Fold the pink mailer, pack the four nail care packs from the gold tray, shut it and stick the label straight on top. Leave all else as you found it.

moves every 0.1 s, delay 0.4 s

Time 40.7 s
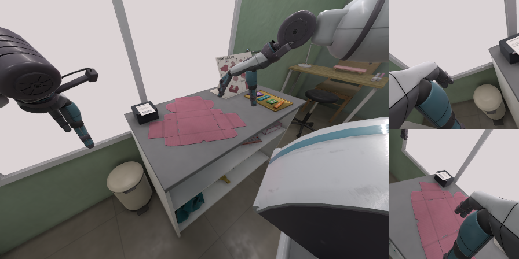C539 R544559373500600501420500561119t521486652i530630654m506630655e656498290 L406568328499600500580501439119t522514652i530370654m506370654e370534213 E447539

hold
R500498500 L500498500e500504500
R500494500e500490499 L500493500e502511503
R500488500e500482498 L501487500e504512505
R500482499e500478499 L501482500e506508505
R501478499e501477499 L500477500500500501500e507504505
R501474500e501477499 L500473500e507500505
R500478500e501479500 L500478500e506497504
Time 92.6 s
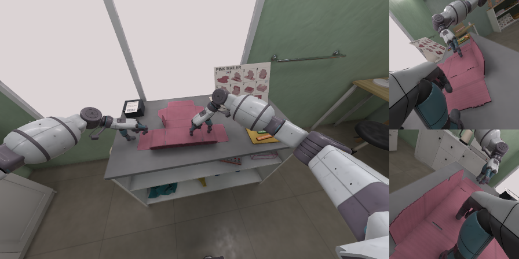C549 R510655379500600500404500474059t526504653i520613654m508554592e609599310 L417652371524597509409526466026t524474633i525409635m508446593e348578258 E492549

L503517501
L504514503
R503522500 L507510503
L511509503e503502504
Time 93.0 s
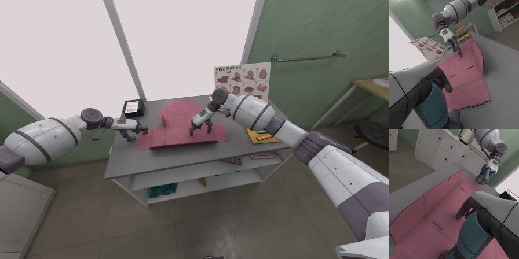C549 R510655379500600500404500474059t526504653i520613654m508554592e609599310 L417654371524597509410526466026t524474633i525409635m508446593e348578258 E492549

L513509503e503502504
L511509503
L508509503
hold
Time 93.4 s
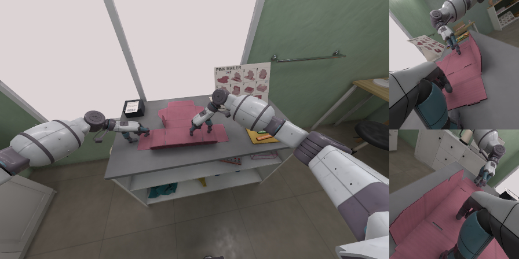C549 R510655379500600501404500474059t525503653i520612654m508554592e609599310 L419657371523597510410525465026t524474633i525409635m508446593e349580259 E492549

Lt502500501
hold
hold
L507509503t502499501
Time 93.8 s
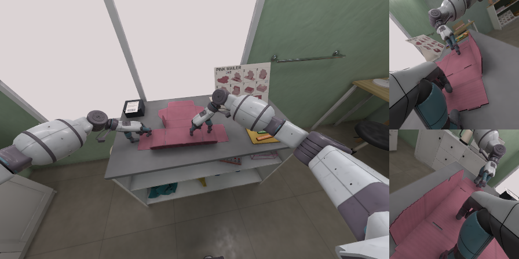C549 R510655379500600501404500474059t525503653i520612654m508554592e610599310 L421657371522597509409524465027t523475633i525409635m508446593e350580260 E492549

L508508503
L508505503500500497500
L508501503501500496500
L508494503501500495500t503497500
L509488503501500495500t503496499
L511484504501500496500
R502522500 L513483504501500496500t502494497
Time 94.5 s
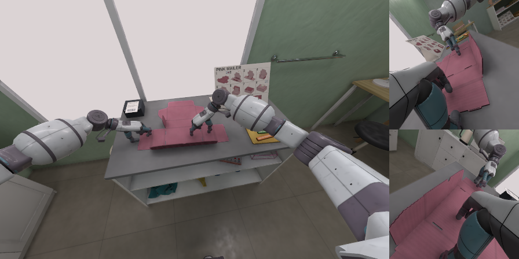C549 R510655379500600501404500474059t525503653i520612654m508554592e610599310 L422656371523597510410525466029t523477634i525409635m508446593e350580260 E492549

L516484504t502493497e498494502
L518488504t501493497
L519491505499499499500t501494498
L517496505498498499500t501495499
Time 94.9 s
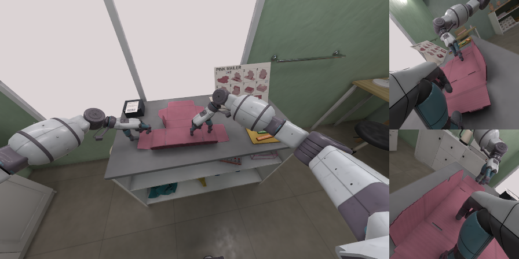C549 R510655379500600501404500474060t525502653i520611654m508554592e610599310 L424648371529595512411531467030t525478635i525409635m508446593e349579258 E492549

L504504505495494500500
L491511504492491501500t500498501
L485514504492490501500t500499502
L487512504494492501500t499500502
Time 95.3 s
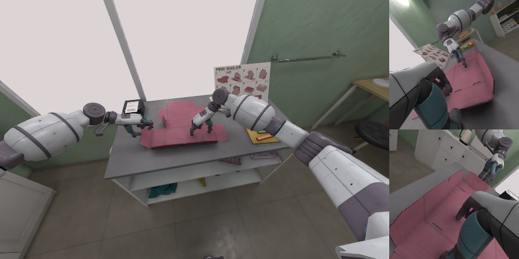C549 R510654379500600501404500474060t525502653i520611654m508554592e610599310 L429642372529595511411531466025t525473631i525409635m508446593e348576259 E492549

L492507504496495501500t499501502
Lt499503501
L499502503
hold
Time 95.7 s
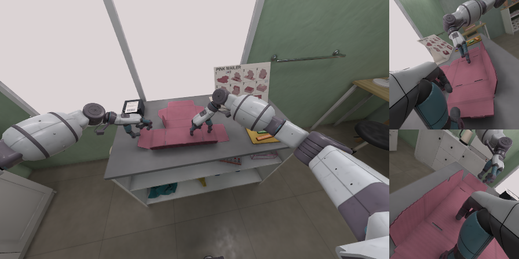C549 R510654379500600500404500474060t525502653i520611654m508554592e610599310 L425645372527596505416526453023t526471632i525409635m508446593e347575259 E492549

hold
hold
L502503498498496499500t499503502i499497502
L504503494495491498500t497507508i498494508
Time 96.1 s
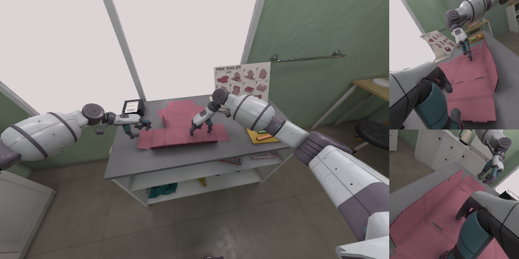C549 R510654379500600500404500474060t525502653i520611654m508554592e609599310 L423645372526596504417524450026t525474633i525409635m508446593e347574259 E492549

L505503490493487498500t497507509i498493510e491488489
L505502488493485498500t496504506
L506502487493484497500t499502504
L506502486492484496500
L506502487492484497500t501501501
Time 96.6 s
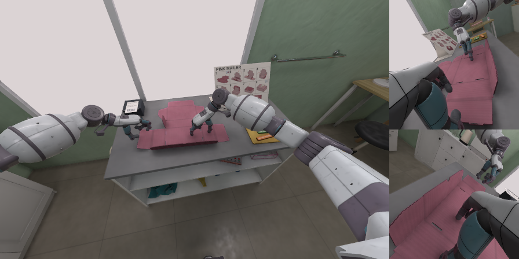C549 R510654379500600500404500474060t525502653i520611654m508554592e610599310 L424645370527596502421524444030t524477636i524406638m508446593e346573257 E492549

L506502487492483497500t501501500
L506502487492483497500
L506503487492484496500
L506503487492484496500
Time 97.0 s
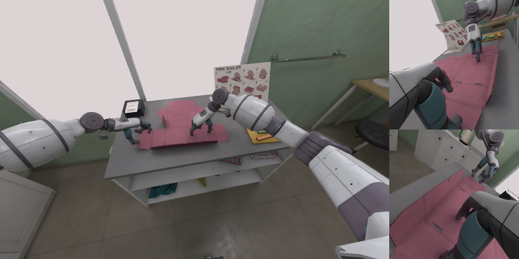C549 R510655379500600501404500474060t525502653i520611654m508554592e609599310 L427645364531595499437520425037t521482644i522402646m508446593e341567251 E492549

L507503487492483497500e496493492
L509505491492483496500
L511507495494484494500
L513511499495484492500
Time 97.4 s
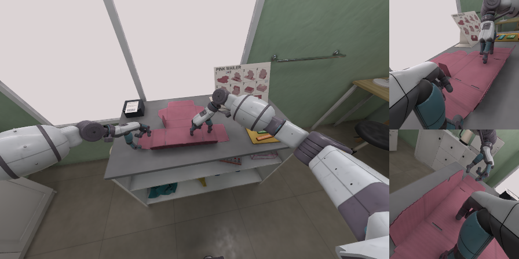C549 R510655379500600500404500474060t525502653i520611654m508554592e609599310 L430645357536593497459513410038t522483644i522402646m508446593e338562247 E492549

L515512502496484491500
L516513503497484491500
L515511505497485492500
L510506513498489495500
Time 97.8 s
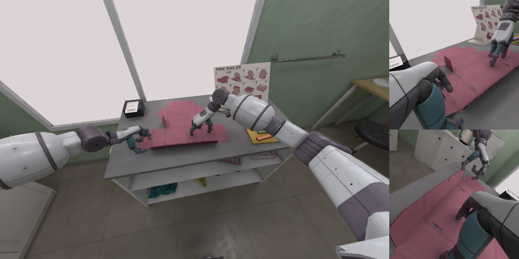C549 R510655379500600501404500474060t525502653i520611654m508554592e609599310 L434646352544590497483505402038t522483644i522402646m508446593e337562243 E492549

L505499523499494497500
L503496531e507502520
L506495534e509500525
L512496532e511504525
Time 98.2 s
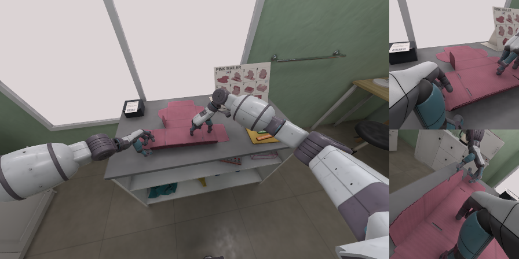C549 R510655379500600500404500474060t525502653i520611654m508554592e609599310 L441650352555584504507501400038t522483644i522402646m508446593e339573241 E492549

L519498529500499500500e514508526
L525501523t501499500
L528503517
L530506509
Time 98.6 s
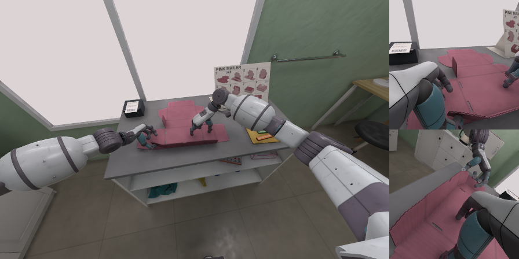C549 R510654379500600500404500474060t525502653i520611654m508554592e610599310 L443648363557582507512500401039t522483644i522402646m508446593e343575249 E492549

L529510503
L523514498
L516514497
L509512497
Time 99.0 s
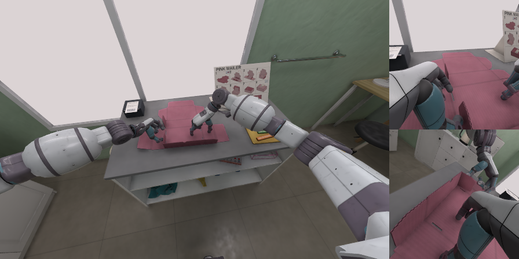C549 R510655379500600500404500474060t525502653i520611654m508554592e609599310 L455647372557582507512500401038t522482644i522402646m508446593e350581261 E492549

L505508500
L503506501t501501501
L502504502
L501502503
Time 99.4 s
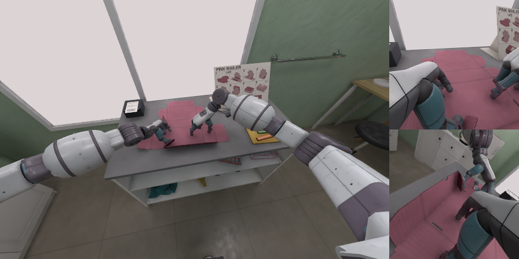C549 R510655379500600500404500474060t525502653i520611654m508554592e609599310 L463651371557582507512500401037t522482644i522402646m508446593e354586262 E492549

L499499505
L493492508e496489503
L487485510500500501500
L487478511499502504500t500501499
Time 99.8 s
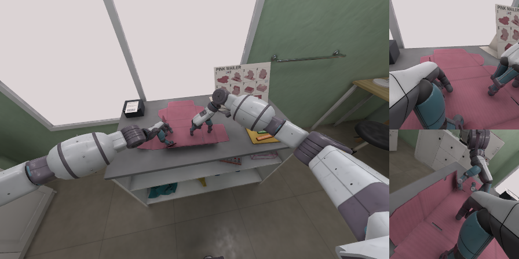C549 R510655379500600500404500474060t525502653i520611654m508554592e609599310 L465652370557582507513500401038t523482644i522402646m508446593e354588262 E492549

L489473511498504508500
L493470512499505511500t499500500
L498474510499507513500t499500500e502473520
L506484506499508515500e506478523
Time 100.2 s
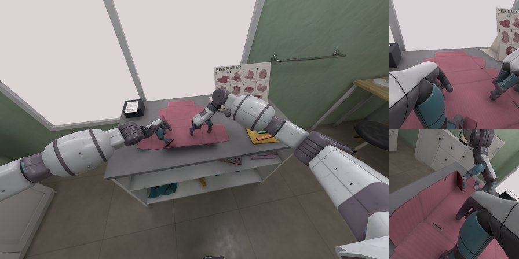C549 R510654379500600500404500473060t525502653i520611654m508554592e609599310 L462648372556582508512501401038t523483645i522402646m508446593e353584263 E492549

L512494502500509516500e510485523
L516500500501510516500
L516501500501510516500
L517502500501509516500
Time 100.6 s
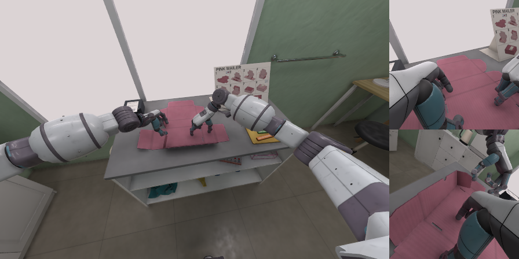C549 R510654379500600500404500474060t525502653i520611654m508554592e610599310 L459635375544590503505501400038t522483644i522402646m508446593e352573269 E492549

L516502500501509516500
L514502500500508514500
L511502500500507510500
L506502502500504506500
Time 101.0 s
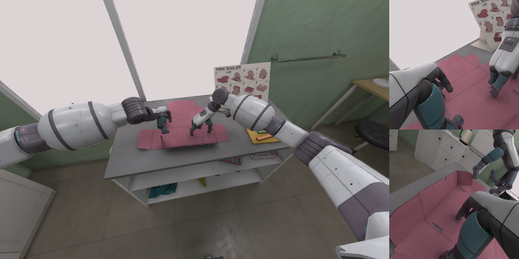C549 R510655379500600500404500474060t525502653i520611654m508554592e609599310 L464633374522598500491502400038t522483644i522402646m508446593e357568279 E492549

hold
hold
hold
R501517500t497511501i502494501 L499512502e500501499
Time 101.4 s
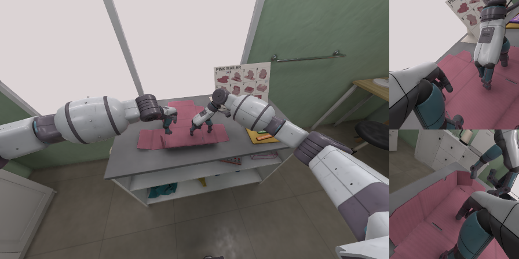C549 R510654379500600500404500473060t525502653i520611654m508554592e609599310 L469633373501600500478500403038t522483644i522402646m508446593e364565288 E492549

R501511500t497519500i502486501m500500498 L499522502e501506499
R502501500t498529499i503476500m500500496 L498534502e502515497
R504490500500500501500t499536497i504468498 L497542502e503520496
R514485502500504502500t501526496i503474497m500500496 L497539500e504518496
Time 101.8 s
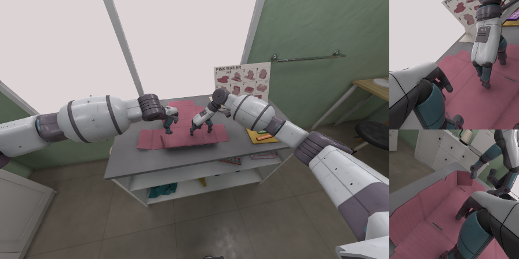C549 R510654379500600500404500473060t525502653i520611654m508554592e610599310 L469633373500600500477500403038t522483644i522402646m508446593e364565288 E492549

R526484504500507504500t501513496m500500496 L499530499e503514497
R538492505499511506500t499477501i498520499m500500505 L500521498e503511498
R528500503499508505500t498476498i498520494 L500512499e501507498
R498501500500499500500t500484490i500514488 L500500500
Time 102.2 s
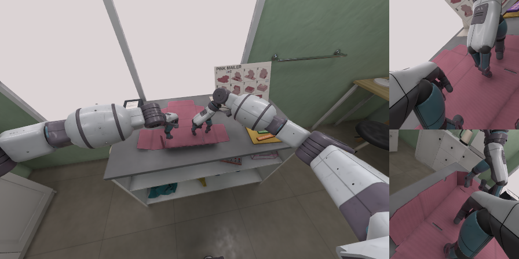C549 R511652377500600500404500474024t523528652i523590654m508554589e611597308 L468646372500600500478499403038t522483644i522402646m508446593e365570286 E492549

Rt502501482i502498484
Rt501503489i501499492
Rt501504492i501497494
R502500499t501508496i500497502m500500499
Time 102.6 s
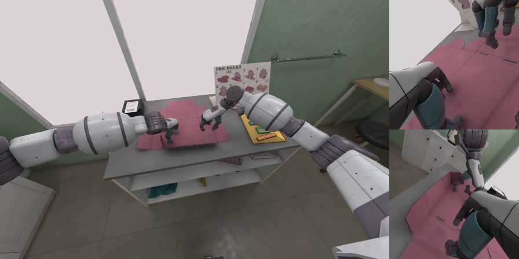C549 R523648380493600500401493486031t522522651i522594651m508554591e621596302 L468654373500600500478500403038t522483644i522402645m508446593e366574286 E492549

Rt501514495i501490501m500500496 L501501500
R512502502500504502500t500498501i500503502m500500499 L501505499
R529503504499509505500t500496501i500502497m500500502 L501510496
R545503506499512507500t500499500i501497495m500500501 L501514495
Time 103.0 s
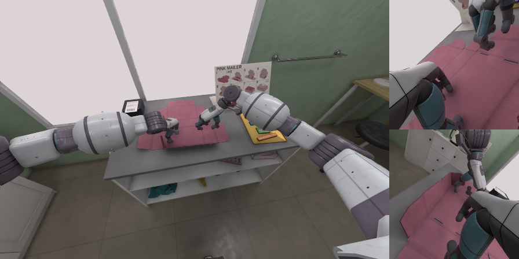C549 R520648379495600500402495483030t524523636i524593637m508554593e619596304 L468654372500600500477500403038t522483644i523402645m508446593e367574285 E492549

R552504507499514508500t500500499i500501500m500500501e535497469 L501519496
R549507508499514509500t500498500i500501500m500500501e531497470 L500522497t501501501
R541511509500512509500 L500524497
R528514507500508507500 L500525498t502502502
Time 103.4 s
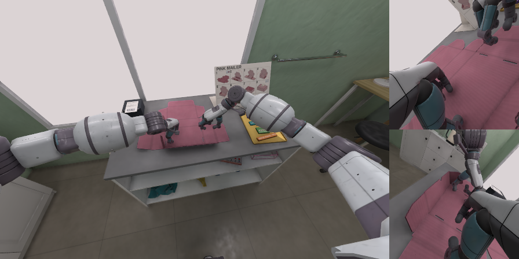C549 R526648380492600500401492489025t524528634i524591638m508554591e624596300 L469654372500600501478501403038t522482644i522401645m508446593e367575285 E492549

R516516505500504505500 Lt503503502i500503501
R506512504500501503500
Li500503502
L500525497t504503503i500503502
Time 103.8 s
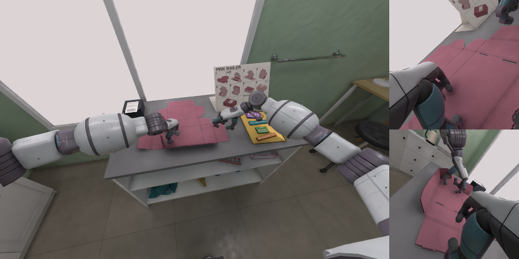C549 R547650384478598503403478510026t524526633i525591636m508554593e637596287 L468655373500600501478501402038t521481643i522400645m508446593e367576287 E492549

hold
hold
hold
R500502504 Lt505502503
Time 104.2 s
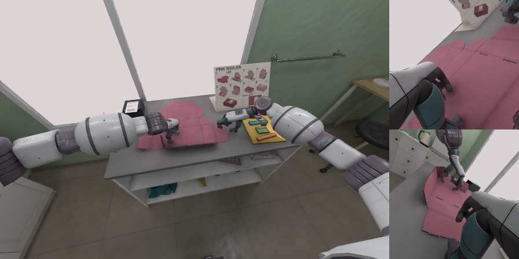C549 R550654384474597504404474512027t524525633i525591635m508554593e637598285 L468655373499600501478501402038t521482643i522400644m508446593e367576287 E492549

R499503505
R499503506 Li500502502
hold
Lt505502502
Lt506502502
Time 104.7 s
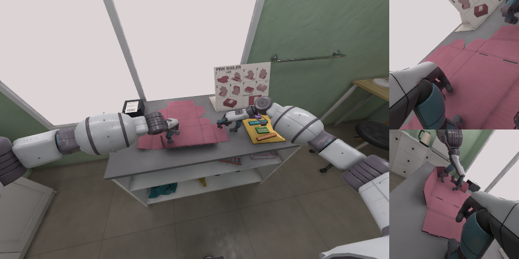C549 R550654384475597504404474512027t524525633i525591635m508554593e637598285 L468654374499600501478501402038t521483644i522401645m508446593e367576287 E492549

hold
R498506503 L500525496
R496511503 L499524496
R494515503 L499523497
R494515503 L498522497t506502502
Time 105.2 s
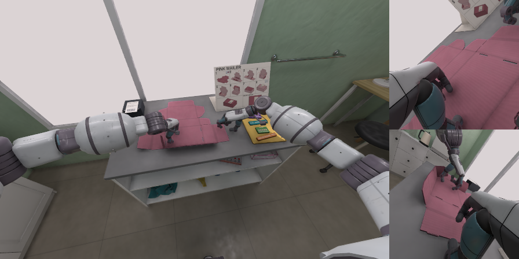C549 R550654385475597504404474512027t524525633i525591636m508554593e637598286 L468654374499600501478501402038t521483644i522402645m508446593e367576287 E492549

R493512502
R490509501 Lt506502502i500501501
R487509500 L499522497
R487509500
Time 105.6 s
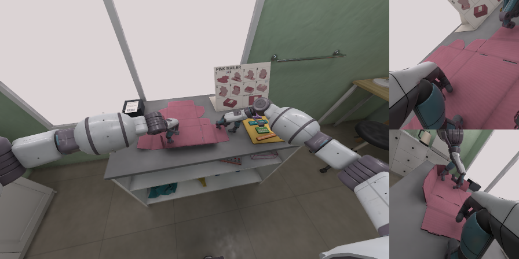C549 R548658385474597503404474512027t524525633i525591635m508554593e635600286 L468654373500600501477501403038t522483644i522402646m508446593e367575286 E492549

R490509500
hold
R492509501t501502500 Lt507502502
hold
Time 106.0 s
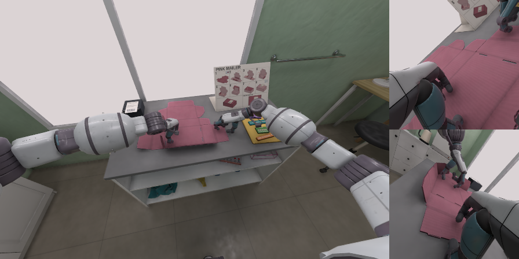C549 R545658385476597504404476512027t524525633i525591635m508554593e634601287 L468654374500600501477501403038t522482644i522402646m508446593e366576286 E492549

Rt501503500
R493508501499500503500
R493506501t501504500 Lt507502501
R493502501500500504500
R493495501500500505500e502500497
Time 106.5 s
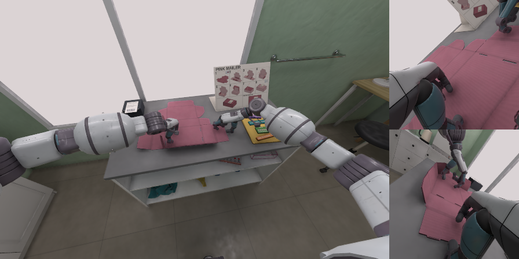C549 R544658385477597504404476511029t524523633i525591635m508554593e633601287 L468654374499600501477501403038t522482644i522402646m508446593e366575286 E492549

R492488500500500505500t501506498
R489482500500500505500 Li500501500
R486483500t502507497
R483484500500501503500t503508497
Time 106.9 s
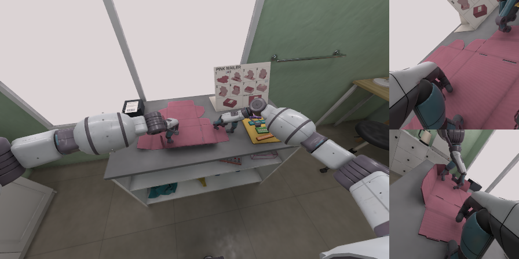C549 R544657385474596504404474511030t524523635i525591635m508554593e633601287 L468654373500600501477501403038t522482644i522401646m508446593e366575286 E492549

R480487499 Li500501501
R479492499
R486499501497503500500
R499508504493507498500
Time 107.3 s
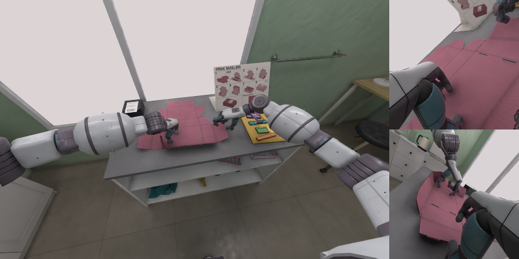C549 R542648385470595504405469511029t524524634i525591635m508554593e634599287 L467654373499600501477500403038t522482644i522401645m508446593e366575286 E492549

R509513506492509497500t501501502
R512514507493509497500 Li500502501
R509512505495507497500t500499503 Li500502502
Rt500499502
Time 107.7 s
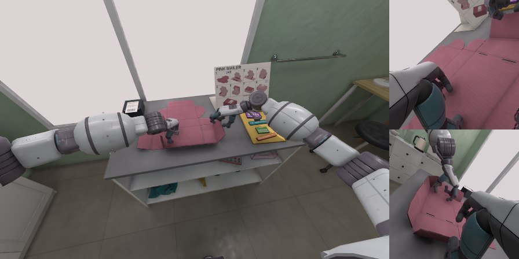C549 R537643384470595503406470515023t525529630i525591635m508554593e635598288 L468654373500600501477501403038t522482643i522401645m508446593e367575286 E492549

R500504502499501500500t499499502
Rt500499501 Lt506502501
hold
Lt506501501
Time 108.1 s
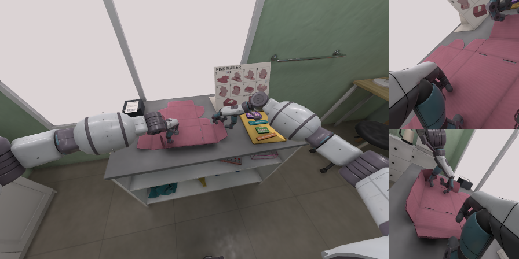C549 R542647385474597497407476528025t525527633i525591635m508554593e636596288 L468654373500600501477501403038t522483644i522401645m508446593e366575286 E492549

Rt500500499 Lt505501501
R499503500499503500500t500497501i499502501e504496499
R498503496497507500500t501492508i498505506
R498502492494511501500t497491511i498505508 Li499502501
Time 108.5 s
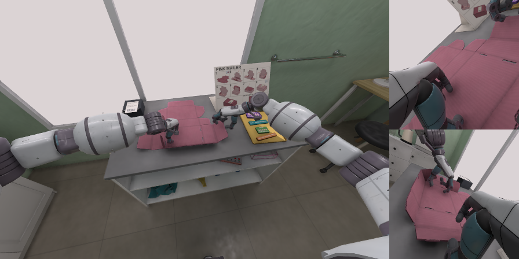C549 R542647385474597497407476528026t524526634i525591635m508554593e636596288 L468654373500600501477501403038t522483644i522401645m508446593e366575286 E492549

R499502489492514501500t496495507 Lt504501501
R499502488492515501500t496500502i499503504
R499502487492516501500t498501500
R499502487492516502500t499500501 Lt504501501
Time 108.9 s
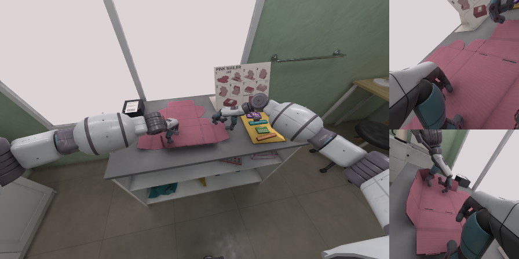C549 R542647383473596495410477537036t524519641i523596641m508554593e639595285 L468654373500600501477501403038t522482644i522401645m508446593e366575286 E492549

R499501487492516502500t502499501
R498503486492516501500 Lt503501501
R498502487492516501500
R499502487491516501500e512488490
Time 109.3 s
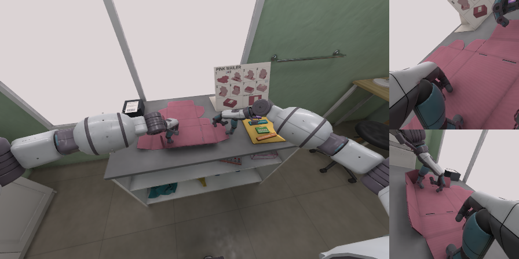C549 R541647377470595491420481557037t520519643i522599645m508554593e644592281 L468654373500600501477501403038t522482644i522401645m508446593e366575286 E492549

R499502486491516501500
R497504488492516502500
R494507490493516504500 Lt503500501
R491510492493516505500
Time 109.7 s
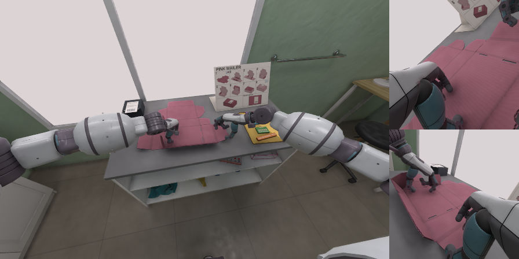C549 R540646370466593488437487577038t522518644i522599645m508554593e650588275 L468654373500600501477501403038t522482643i522401645m508446593e366576286 E492549

R487514494494516506500
R485517495494516507500
R485517496495516508500
R487513501496513507500
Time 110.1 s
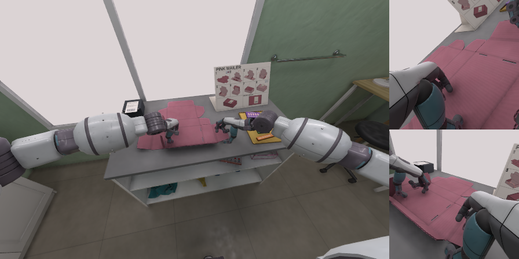C549 R537648363457589487461495592038t522518644i522599645m508554593e653587269 L468654373500600501477501403038t522482643i522401645m508446593e366576286 E492549

R489504509497510504500
R490496518498506502500
R490491524 Li500502501
R487488527e486504522
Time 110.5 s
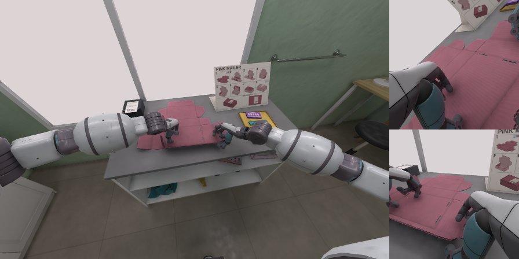C549 R531653361445583491482499598038t522518644i522599645m508554593e650596265 L468654373500600501477501403038t522482643i522401645m508446593e366576286 E492549

R481489526
R475492521
R471496515
R469500508t502501499
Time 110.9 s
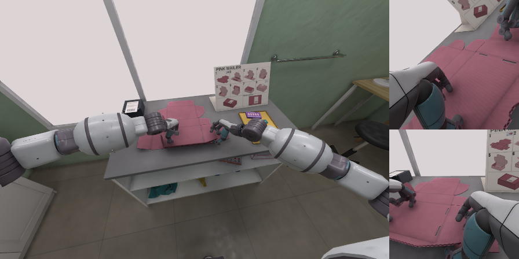C549 R527650368443582493487500599039t521517644i522599645m508554593e646600268 L468654373500600501477501403038t522482643i522401645m508446593e366576286 E492549

R469504502
R472510496
R480514494t502500500
R487516493
